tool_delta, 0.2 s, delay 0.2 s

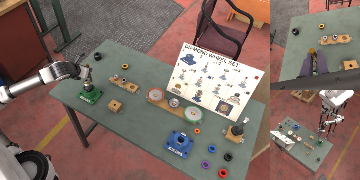R -233 762 721, 29 68 68, 92 1 -40, 11. Base. Camera 1007, 0 79 61, 100 0 0

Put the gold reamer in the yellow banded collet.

R502465505500500500489 B500500500
